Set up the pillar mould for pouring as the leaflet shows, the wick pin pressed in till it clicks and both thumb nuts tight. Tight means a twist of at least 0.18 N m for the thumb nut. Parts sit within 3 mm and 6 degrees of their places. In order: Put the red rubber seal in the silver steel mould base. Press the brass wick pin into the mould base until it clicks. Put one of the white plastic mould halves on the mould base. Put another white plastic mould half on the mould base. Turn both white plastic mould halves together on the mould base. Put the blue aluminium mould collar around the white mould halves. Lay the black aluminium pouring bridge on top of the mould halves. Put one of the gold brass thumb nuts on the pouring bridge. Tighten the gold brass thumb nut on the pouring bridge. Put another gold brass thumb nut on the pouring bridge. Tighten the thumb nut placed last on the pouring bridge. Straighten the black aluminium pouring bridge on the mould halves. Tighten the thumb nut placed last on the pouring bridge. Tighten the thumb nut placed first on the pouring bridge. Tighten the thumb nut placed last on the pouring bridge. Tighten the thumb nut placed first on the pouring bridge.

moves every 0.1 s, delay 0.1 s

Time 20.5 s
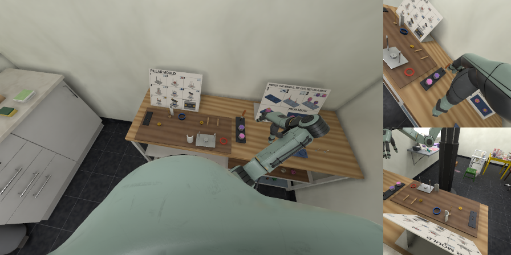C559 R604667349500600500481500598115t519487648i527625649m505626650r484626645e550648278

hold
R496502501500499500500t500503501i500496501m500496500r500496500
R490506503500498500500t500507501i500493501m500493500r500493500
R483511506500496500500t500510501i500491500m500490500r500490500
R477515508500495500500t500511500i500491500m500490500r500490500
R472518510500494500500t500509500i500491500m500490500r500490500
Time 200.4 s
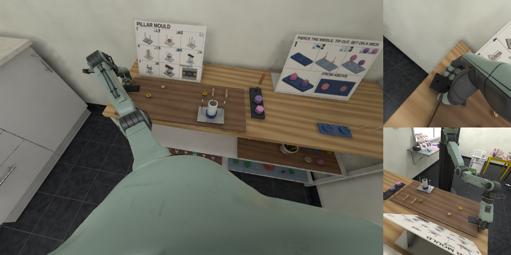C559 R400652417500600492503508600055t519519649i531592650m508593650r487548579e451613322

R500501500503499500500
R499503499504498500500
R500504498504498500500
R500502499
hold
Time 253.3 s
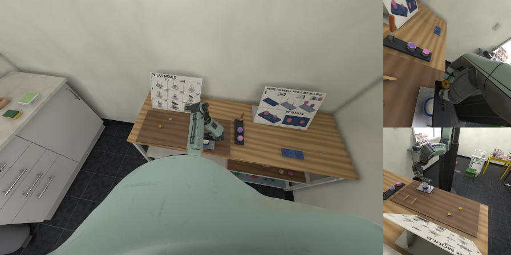C559 R542709362500600499588500452033t519530649i531582650m508581650r487548575e505658288

R499499500501492500500
R499500500501488500500
R500500500500485500500r500500501
R500500499500483500500
R500500500500481500500
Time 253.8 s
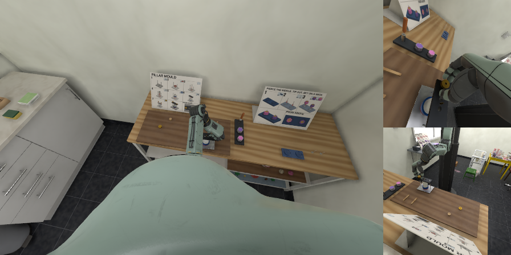C559 R542709362500600500595500468034t519529649i531582650m508582650r487548579e504660282

R500500500500481500500
R500500499501482500500
R500500499501482500500
R500500499500481500500
R500500500500481500500
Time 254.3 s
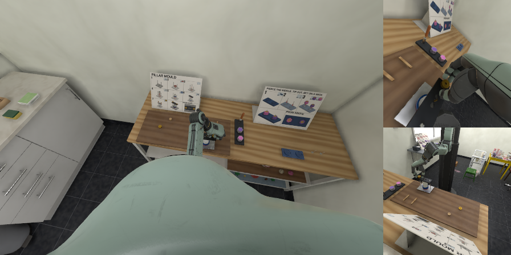C559 R542709362500600500600500504034t519529649i531582650m508582650r487548580e504663271

R500500500501482500500
R500500500501482500500
R500500499501481500500
R500500500501481500500
R501500500500482500500
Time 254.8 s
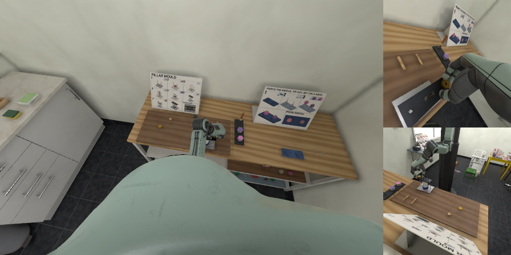C559 R542709362500600500592500540034t519529649i531582650m508582650r487548580e504665262

R501501499500482500500
R500500500501482500500
R500500500501482500500
R500500499500481500500
R500500500500481500500
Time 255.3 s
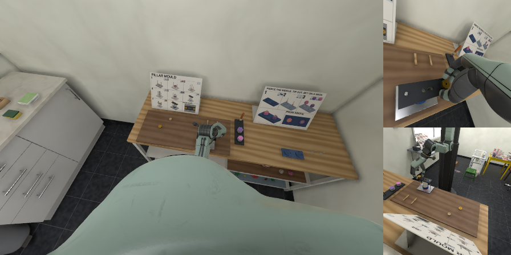C559 R543709362500600500572500569034t519529649i531582650m508582650r487548580e503666255

R501500500501482500500
R501500499501482500500
R500500499500481500500
R501500500500481501500
R501500500500482501500
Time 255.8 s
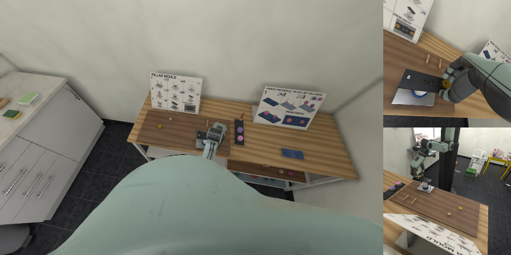C559 R543709362501600500543500590034t519529649i531582650m508582650r487548580e504666253

R501500500500482500500
R500500500500481500500
R500500500500481500500
R500500500500482500500
R500500500500482501500
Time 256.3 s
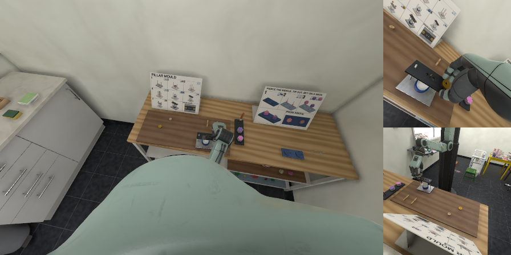C559 R543709362501600500508500600034t519529649i531582650m508582650r487548580e506666256

R501500500500481501500
R501500500500481500500
R500500500500482500500
R500499501500482500500
R500500501500481500500
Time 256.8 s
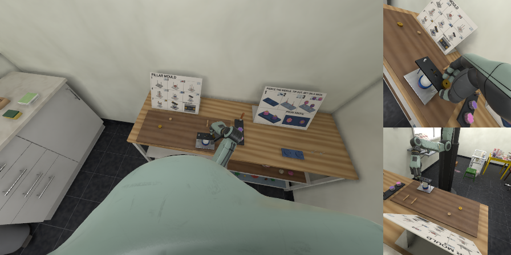C559 R543709362500600500472500596034t519529649i531582650m508582650r487548580e510665262

R500500501500481501500
R501500500499482501500
R501500500499482500500
R500500501500482500500
R500500500500482500500
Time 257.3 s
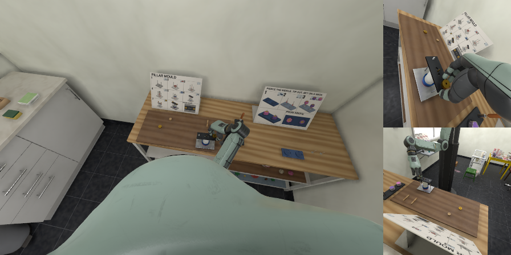C559 R543709362500600500440500580034t519529649i531582650m508582650r487548580e517662270

R500500500500481500500
R500499501500481500500
R500500501499482500500
R500500500499482500500
R500499500500481501500
